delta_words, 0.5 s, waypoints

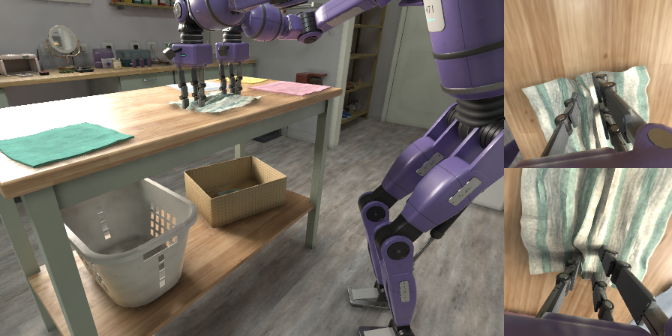R -67 191 1087, -1 100 0, -84 0 54, 28. L -171 191 922, 0 100 0, -84 0 54, 27. Camera 1063, 0 41 91, 100 -1 0

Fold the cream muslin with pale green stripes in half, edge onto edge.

R right 3 down 4 near 2 tipaway 0 close 10 L right 3 down 4 near 2 tipaway 0 close 9
